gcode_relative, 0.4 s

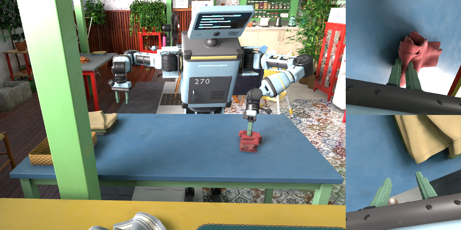R 160 -545 129, 1 -1 -100, -30 -95 0, 52. L 471 152 36, 41 -18 -89, 82 -36 45, 11. Base. Camera 1696 -282 663, -92 3 -38, 3 100 -2

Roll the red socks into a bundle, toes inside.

T2 G91 G1 X3.4 Y-0.9 Z14.3 A2.1 B5.1 C1.0 S6.1
